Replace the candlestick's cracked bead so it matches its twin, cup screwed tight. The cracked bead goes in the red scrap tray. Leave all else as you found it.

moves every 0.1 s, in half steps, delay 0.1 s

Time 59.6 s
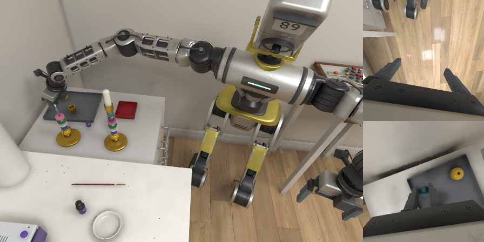C547 R374694440464593507519500598024e459619459 L612653316500600500592500462110e680609337

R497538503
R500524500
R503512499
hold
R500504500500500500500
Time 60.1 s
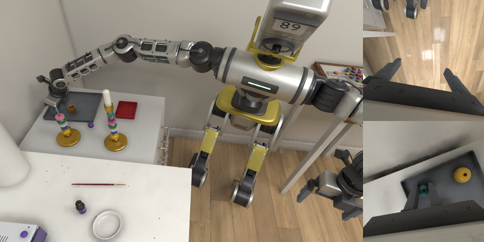C547 R374701441463593507519500598024e458624455 L612653316500600500592500462110e680609337

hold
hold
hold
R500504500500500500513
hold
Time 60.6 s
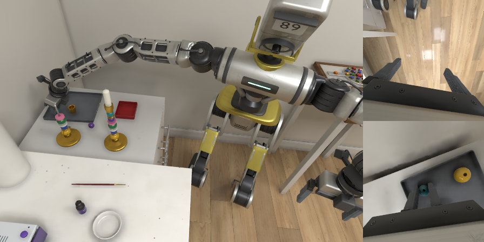C547 R374701441463593507519500598027e458624455 L612653316500600500592500462110e680609337

hold
R502500501
R502498501
R500486500
R501472498501502498500
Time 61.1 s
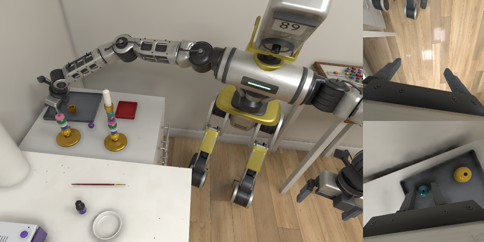C547 R374702441463593508519500598037e458624456 L612653316500600500592500462110e680609337

R504458495495510496500
R508450488489520495500
R517456480481536492500
R527470468474552488500
R537480468469564486500
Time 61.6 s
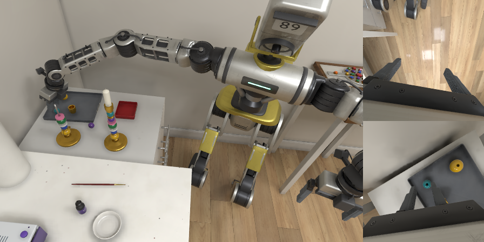C547 R376692439468594506534506594037e459620459 L612653316500600500592500462110e680609337

R546484466467570486500
R556488469465572483500
R563492471465570483500
R570498478465570483500e523476555
R575502479465572483500e530478559
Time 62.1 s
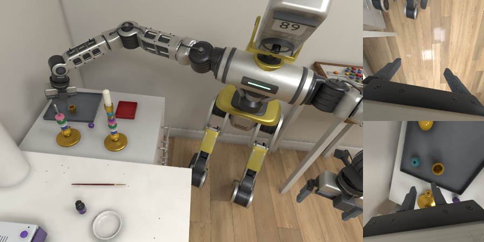C547 R390687430482598491586521546037e461615466 L612653316500600500592500462110e680609337

R575504479464572482500
R577502480465570483500
R577504482465570483500
R573504481467568484500
R559512485471558487500
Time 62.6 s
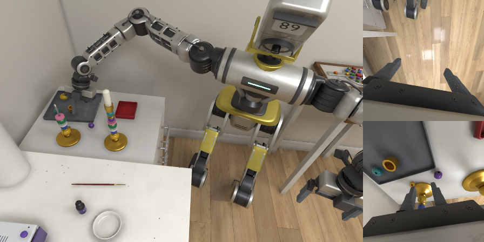C547 R411688424483594470597511478037e470608481 L612653316500600500592500462110e680609337

R545520489478544489500
R525528493487526494500
R511528497
R503520499498502499500
hold
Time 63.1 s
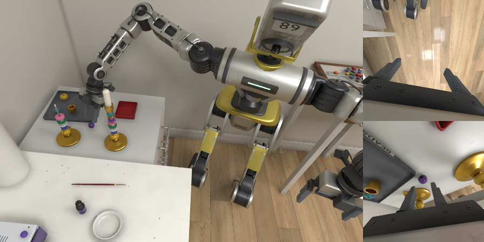C547 R419694422479591463588500452037e474604484 L612653316500600500592500462110e680609337

hold
hold
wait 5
R500512500500496500496
R498526499500492500500
R498532499500492500500
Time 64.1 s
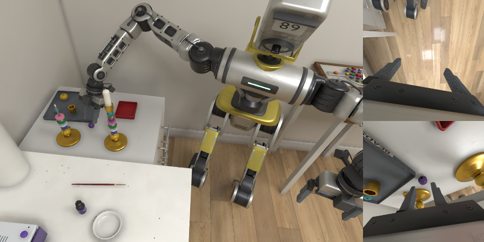C547 R419695422480591463588500453034e473605484 L612653316500600500592500462110e680609337

R498530499500494500500
R500524500
R500520500
hold
R500504500
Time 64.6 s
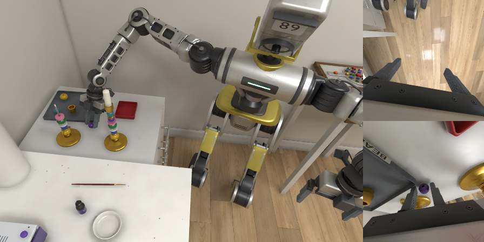C547 R418702422482590461590500457033e471608481 L612653316500600500592500462110e680609337

hold
hold
R499500502500500500480
hold
R500500500
hold
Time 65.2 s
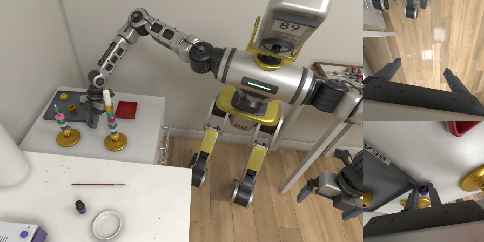C547 R418703422482590462590500457024e471609481 L612653316500600500592500462110e680609337

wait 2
R500488500
R500472500
R499450502502498501500
R499436502504496501500
R498444508513488506500
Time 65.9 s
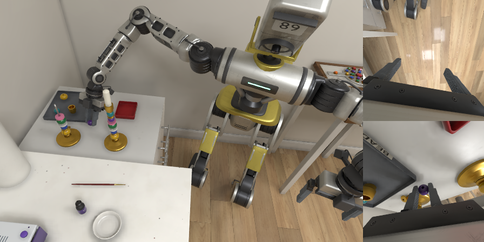C547 R418697422482591462590500457024e472606483 L612653316500600500592500462110e680609337

R496462511522476511500
R493484517530464518500
R489498522537458522500
R488506524541454523500
R487504523541452523500e491500489
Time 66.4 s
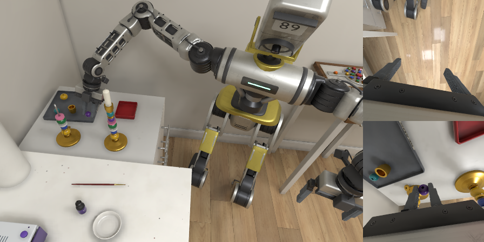C547 R417689425479594475596516478024e474602484 L612653316500600500592500462110e680609337

R487504521541452523500
R487502521540454525500
R489502522542454526500
R487502521543454524500
R485502521541452523500
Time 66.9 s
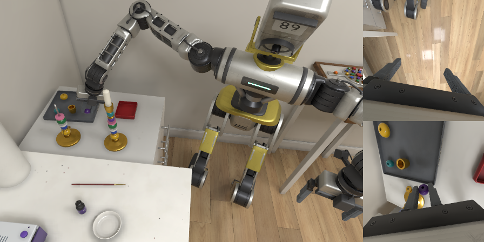C547 R414690432461592501587536534024e472601481 L612653316500600500592500462110e680609337

R483500520541452523500
R485498521541454523500
R486500519540454525500
R486500517540452525500
R485498514543452524500
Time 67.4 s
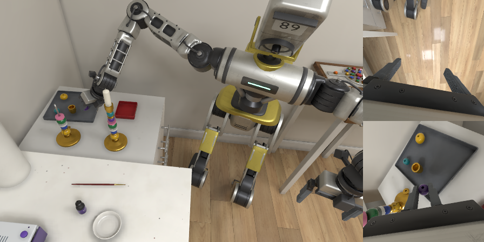C547 R410690437439578512554530579024e470599478 L612653316500600500592500462110e680609337

R485498514543454524500e497502497
R488502513539456523500e496510499
R491516510530466518500e492514493
R494530506519476512500
R497542503510486507500
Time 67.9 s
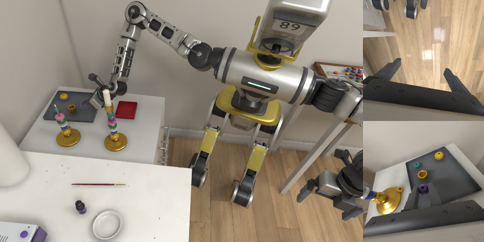C547 R406691441421560508514504599024e469601476 L612653316500600500592500462110e680609337

R497542501
R500534500
R500522500
R500510500
hold
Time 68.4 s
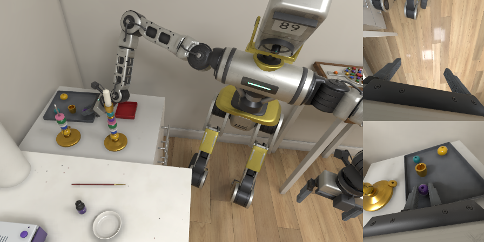C547 R406700441418557506507500600024e465607472 L612653316500600500592500462110e680609337

R500500500
hold
R500500500500500500522
hold
hold
hold
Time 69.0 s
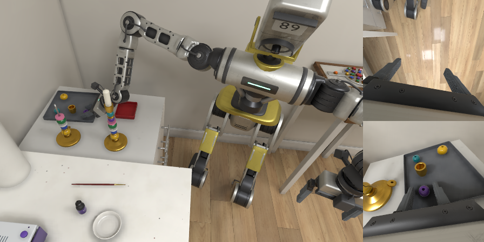C547 R406700441418557506508500600046e465607472 L612653316500600500592500462110e680609337

R500498500
R500488500
R499472496500498500500
R499450483501490498500
R498432466501482496500
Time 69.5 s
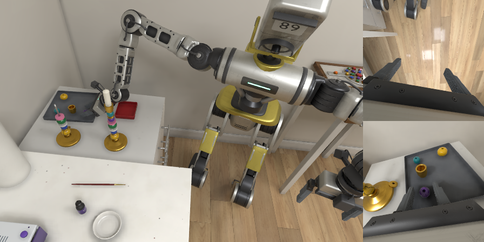C547 R406698441418557506507500600046e466605473 L612653316500600500592500462110e680609337

R496426451501474496500
R496430438501468496500
R495438434501464496500
R495444434502464494500
R497452434502466494500
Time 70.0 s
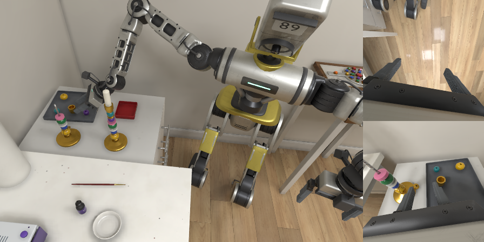C547 R405681429421560489486499599046e472594478 L612653316500600500592500462110e680609337

R495456434499466496500e507480498
R493464435499466496500
R487472440501470496500
R477492451501480496500
R470506463499490497500
